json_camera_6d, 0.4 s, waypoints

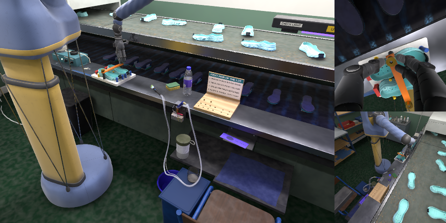R -398 -438 1919, -1 84 55, 52 47 -71, 27, tips 0 -25 176, 15 24 178, -15 24 178. Base. Camera 1562, 1 -83 -55
{"arm": {"position": [-0.398, -0.438, 1.919], "rotation": [0.852, -0.278, 0.443, 0.523, 0.471, -0.711], "gripper": 0.027, "thumb": [0.000, -0.025, 0.176], "index": [0.015, 0.024, 0.178], "middle": [-0.015, 0.024, 0.178]}, "base": [0.000, 0.000, 0.000]}

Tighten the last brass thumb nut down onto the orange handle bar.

{"arm": {"position": [-0.398, -0.436, 1.918], "rotation": [0.215, -0.534, 0.818, 0.977, 0.130, -0.172], "gripper": 0.027, "thumb": [0.000, -0.026, 0.176], "index": [0.015, 0.024, 0.178], "middle": [-0.015, 0.023, 0.178]}, "base": [0.000, 0.000, 0.000]}
